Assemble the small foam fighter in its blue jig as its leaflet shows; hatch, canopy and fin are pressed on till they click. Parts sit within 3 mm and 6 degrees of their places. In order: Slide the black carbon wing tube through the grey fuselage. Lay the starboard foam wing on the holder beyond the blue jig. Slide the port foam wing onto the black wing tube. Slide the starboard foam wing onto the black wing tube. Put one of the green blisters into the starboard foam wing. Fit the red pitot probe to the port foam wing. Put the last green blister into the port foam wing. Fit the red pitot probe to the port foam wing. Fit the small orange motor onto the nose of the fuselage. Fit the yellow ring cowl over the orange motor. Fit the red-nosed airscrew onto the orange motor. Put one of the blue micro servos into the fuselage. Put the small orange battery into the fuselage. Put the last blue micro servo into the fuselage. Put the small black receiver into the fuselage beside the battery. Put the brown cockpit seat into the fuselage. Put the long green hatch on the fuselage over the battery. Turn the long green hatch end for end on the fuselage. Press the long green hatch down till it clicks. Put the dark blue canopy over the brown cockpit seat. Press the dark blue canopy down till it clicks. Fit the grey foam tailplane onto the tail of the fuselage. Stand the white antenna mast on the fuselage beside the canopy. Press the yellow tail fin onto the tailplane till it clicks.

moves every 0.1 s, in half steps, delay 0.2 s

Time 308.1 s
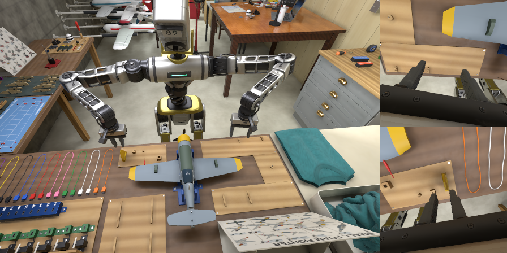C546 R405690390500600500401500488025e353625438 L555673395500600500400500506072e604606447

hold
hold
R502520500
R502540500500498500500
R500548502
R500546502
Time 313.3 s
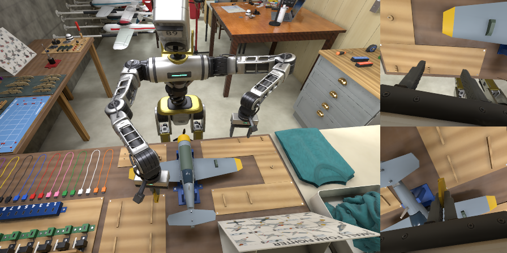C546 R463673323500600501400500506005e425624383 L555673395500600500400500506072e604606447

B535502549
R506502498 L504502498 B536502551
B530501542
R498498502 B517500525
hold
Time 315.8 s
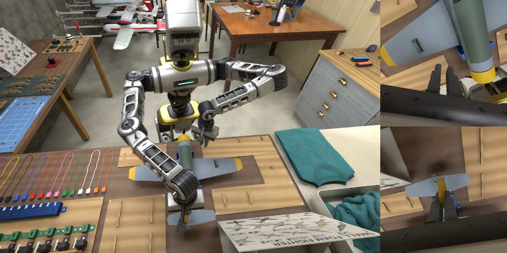C546 R492672305500600501401500489005e444624358 L505675382501600501417500556002e571598400

L429526488500522502500e433520471
L465542493500512502500e462522483
L490532497e487518492
L498512500
hold
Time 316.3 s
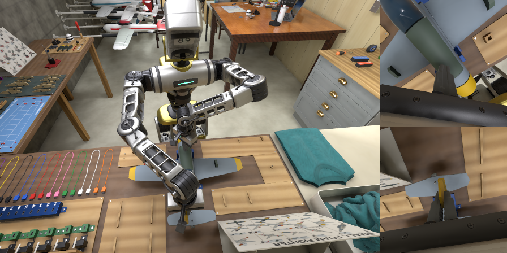C546 R492672305500600501401500489005e444624358 L489682380500600500428500569000e556603393

hold
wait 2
R516510502498502498500 L500506500
R530522504 L500512500
R528528504 L500516500
R516524502 L500516500
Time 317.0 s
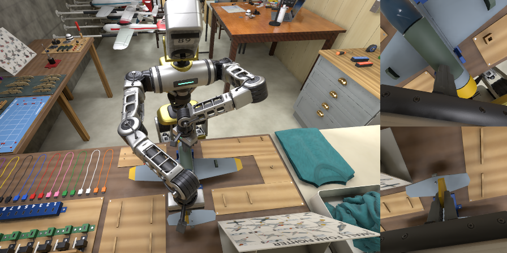C546 R494673305501600500401501490005e446625358 L489683380500600500428500569000e556604393

R506514501 L500514500
L500516500
R500502498 L500518500
hold
hold
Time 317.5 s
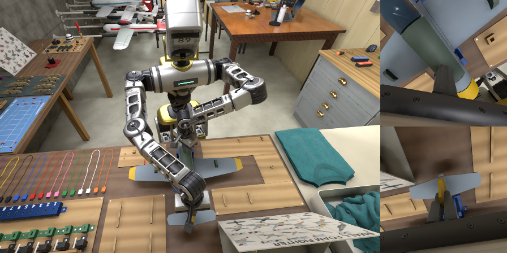C546 R497677306501600500401501490005e448626359 L489685380500600499427500569000e556604392

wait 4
R499504496
R499508496502500500500
R501510496
R500508498
hold
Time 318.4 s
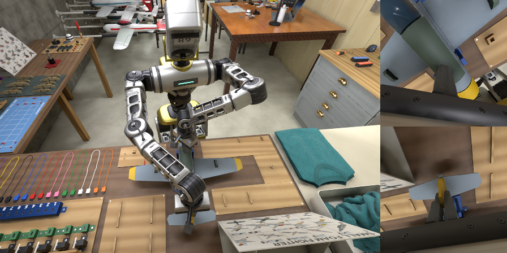C546 R497678305500600501401501490005e450627359 L489685380500600499427500569000e556604392

hold
hold
R501502496500500502500
R501506496
R501508496
R499512496
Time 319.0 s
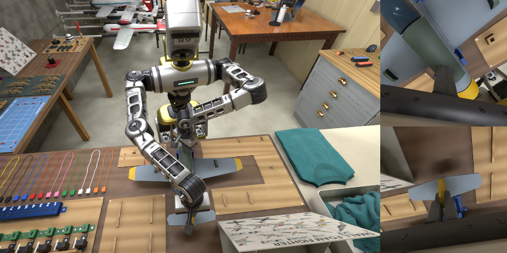C546 R497679305500600501401500489005e450627359 L489685380500600499427500569000e556604392

R499514496
R498514498
R498516498
R499518496
hold
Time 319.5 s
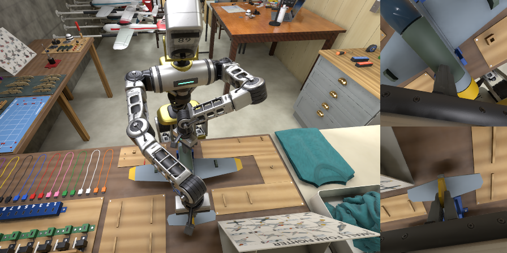C546 R497680305500600500401500489005e450628359 L489685380500600499427500569000e556604392

hold
hold
R498520498
R498522498
R498524498
R499526496
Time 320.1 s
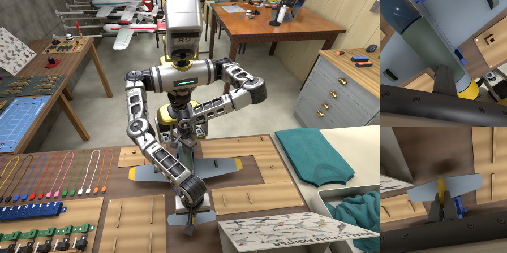C546 R497681305500600500401500489005e450628359 L489685380500600499427500569000e556605392

hold
hold
hold
R498512498
R498502498500500500517
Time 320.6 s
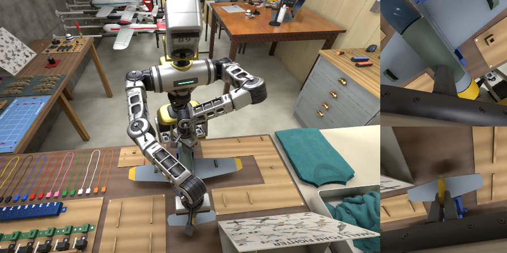C546 R498681305500600501401500489005e451628359 L489685380499600499427500569000e556604392

R497502496
hold
R500498498
hold
hold
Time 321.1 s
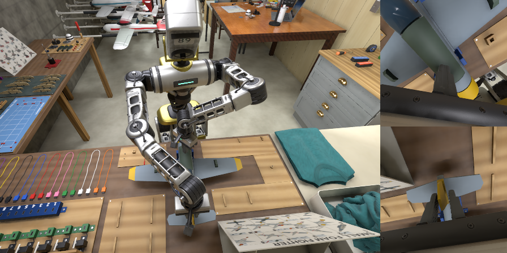C546 R497681305500600501401500489022e450628359 L489685380499600499427500569000e556604392

R500496500 L502512500
R498472500 L506488503
R492448503 L517462506500496498510
R471448520500496500500 L545458514500488500508
R447462537500492500500e403492487 L573474524500482500512e570468534
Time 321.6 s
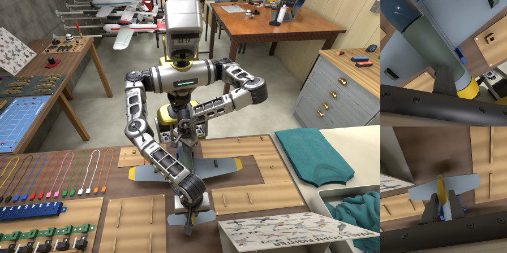C546 R496675305500600501401500489022e448625358 L491681380500600500427500568000e558602393

R429478549500490500500 L591488528500478500500
R418486558502490500500 L599492531500476500505
R413494561502490500500 L605494532502474500500
R413498561502488500500 L607496532502474498506
R413500561502488500500 L605496532500474498500e586496580
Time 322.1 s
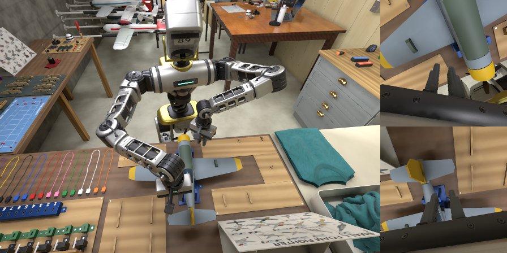C546 R476668320500600500402500480022e419626358 L518677389499600500413499549023e581597406

R411502561502488500500 L605496532500474498506e581498589
R411504561502490500500 L604494534500474498500e578508599
R413506561502490500507 L606494534502474498505e572516609
R413506561502488500500 L607496532502474500500e563524617
R413506561502488500514 L607496530500474498506
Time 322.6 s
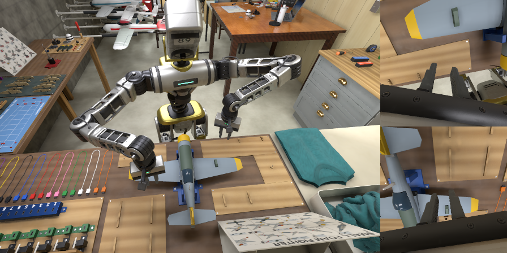C546 R454668334500600499404500471022e392628369 L543675397500600500404500529034e603599432

R413510561502488500500 L607494532500474498500
R413512561502488500506 L605494532500474498505
R413514561502488502500 L607496532500474498500
R413516559500490500508 L607496532502474498505
R424516552500490500500 L603496530502474498500
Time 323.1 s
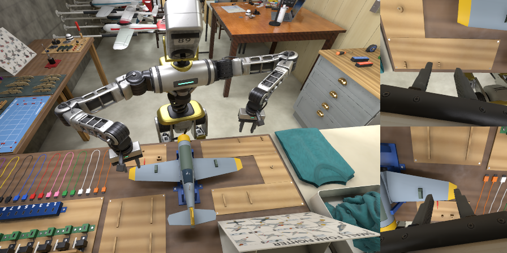C546 R431670350500600500408500460042e371625389 L571674405499600499400499505045e613612465

R440512542502492500500 L593494529502478498500
R462508525 L564496519500486498500
L529500506500494498500
hold
hold
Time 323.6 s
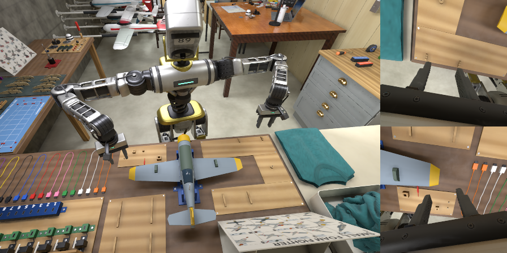C546 R418673360500600500410500455050e362621406 L590673411499600499401499489050e611622481

R500500500
hold
hold
R500500502 L500500500
hold
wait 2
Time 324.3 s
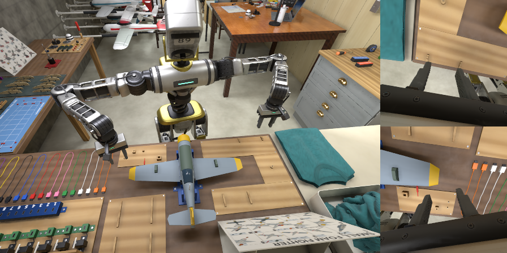C546 R418673360500600500410500456050e362621406 L590673411500600500401500489050e611622480

B497500500
B487500500
B472500499
B461500499
B460500499
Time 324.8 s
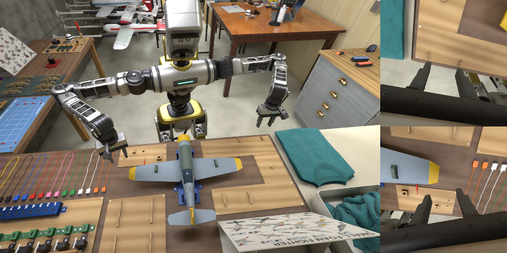C546 R416673365500600501410500456050e361621411 L589673416500600500401500489050e610622486

B471500499
B488500500
hold
hold
hold
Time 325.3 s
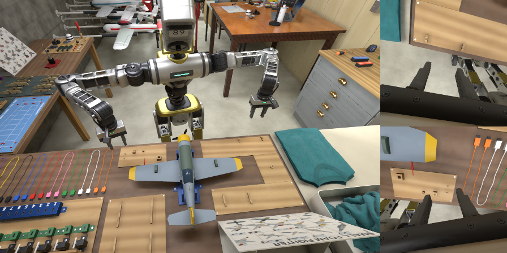C546 R413673377500600500410500456050e357621423 L585673428500600500401500489050e606622497

hold
hold
hold
L471496492
L439494486
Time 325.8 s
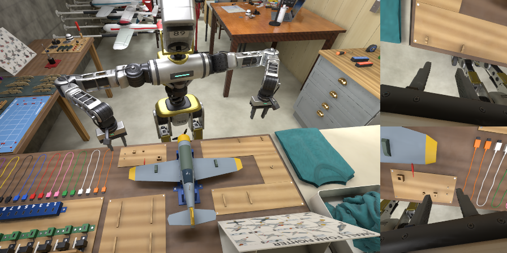C546 R413673377500600500410500456050e357621423 L585673428500600500401500489050e606622497

L416492479
L404492475
L399494473
L399496473e487436397
L398498475e476438392
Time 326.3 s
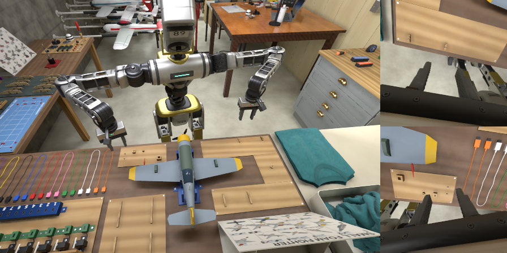C546 R412673377500600500410500456050e357621423 L563671422500600500401500489050e608611479

L398498475
L396502474
L397504472500500500503
L397504472
L397504472500500502505e424476399
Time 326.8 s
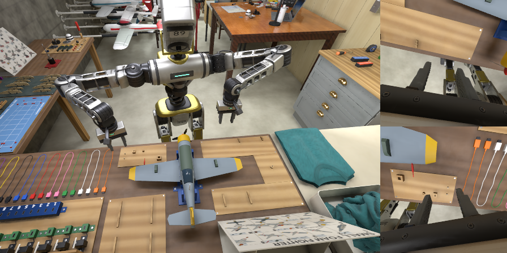C546 R413673377500600500410500456050e357621423 L536671415501600500401501489053e597598448

L397506472e417482408
L399508471498500502507e412490416
L399512471e407500423
L397514472500500502513e406504433
L399516473
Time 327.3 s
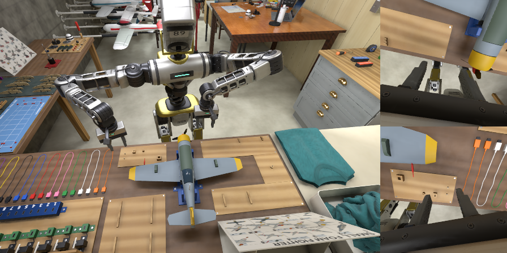C546 R412673377500600500410500456050e357621423 L506674408501600500401501489077e574594423

L405518473500500502504
L430526481
L459532489
L483524494
L496508497498500500500
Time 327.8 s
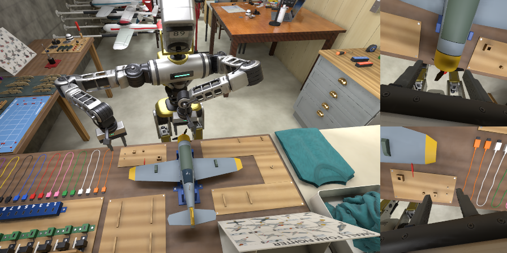C546 R412673377500600500410500456050e357621423 L487680403500600501401500489082e554599412

hold
hold
L500518498
L500536500
L500544500
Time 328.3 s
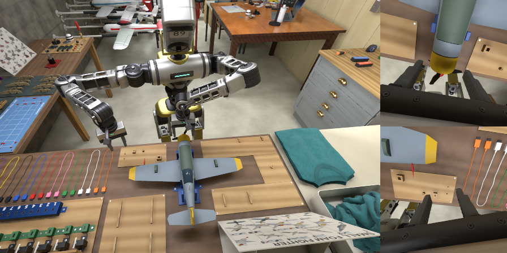C546 R412673377500600500410500456050e357621423 L487682403500600500401500489082e553600411

L500544500
L498542502e487516492
L498538502
L500524500
hold
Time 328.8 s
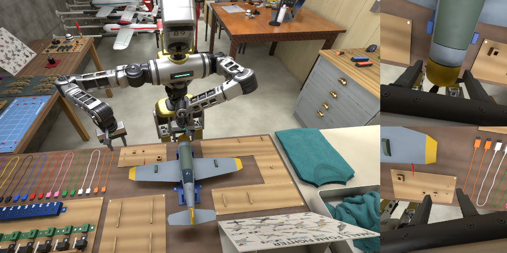C546 R412673377500600500410500456050e357621423 L486693403500600500401500489082e550605409

hold
L500498500500500500497
hold
L500500500500500500497
hold
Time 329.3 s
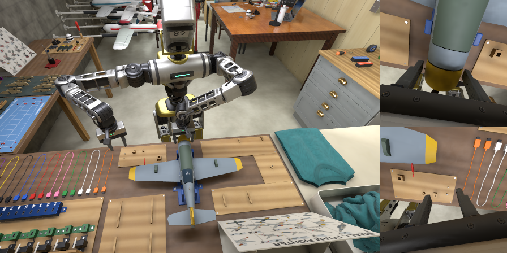C546 R412673377500600500410500456050e357621423 L486694403500600500401500489076e550606408

L500500500500500500497
hold
L500500500500500500497
hold
L500500500500500500497
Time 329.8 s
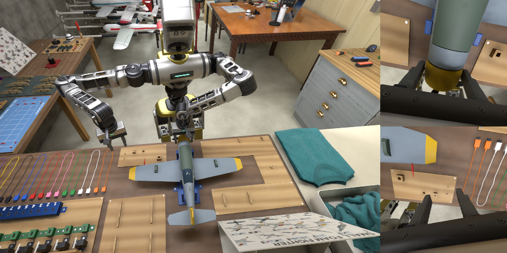C546 R412673377500600500410500456050e357621423 L486694403500600500401500489070e550606408

hold
L500500500500500500497
hold
hold
hold
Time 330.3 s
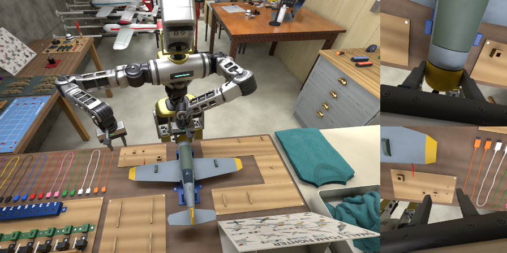C546 R412673377500600500410500456050e357621423 L486694403500600500401500489066e550606408

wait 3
L500500498
L501500496
L501500494
L501500494
hold
hold
R515500506500484500500 L501500496500500500516
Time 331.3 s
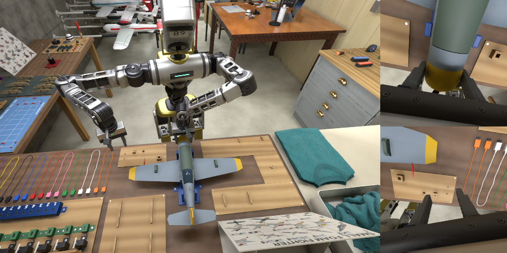C546 R412673377500600500410500456050e357621423 L487694402500600500401500489066e550606408

R528498514500468500500
R534498517500462500500
R534498517500462500500 L500496502
R536498515500462500500 L500472502
R536498515500462500500 L504446501
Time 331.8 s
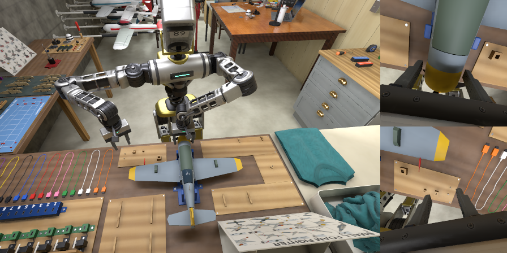C546 R418672380500600500422500437050e359622419 L487694402500600500401500489082e550606408

R534498517500462500500 L522432501
R534498517500462500500 L546434504
R534496517500462500500 L572454505
R536498517500462500500 L592476508e585478545
R536498517500462500500 L602488509e590486554
